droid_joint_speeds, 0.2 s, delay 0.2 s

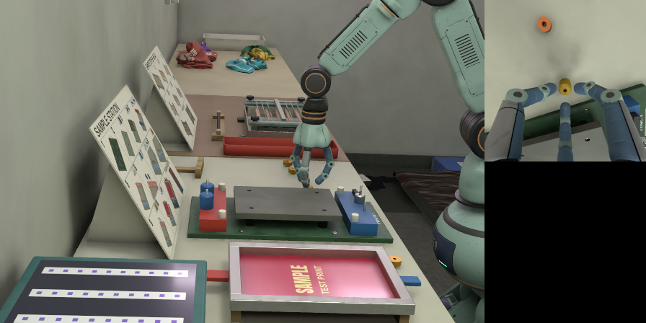R joints 9 11 119 2 40 -138, 377 -62 45, -1 0 -100, -61 79 0, 33, tips 0 -25 146, 21 12 146, -21 12 147. Torso joints 208. Base. Camera 628 1444 561, -5 -95 -30, -100 4 5

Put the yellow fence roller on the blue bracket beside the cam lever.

[0.00, 0.06, 0.02, 0.01, -0.09, -0.01, 0.83, 0.000, 0.000, 0.000, 0.000, 0.000, 0.000, 0.000, 0.000, 0.000, 0.000, 0.000, 0.000, 0.00]
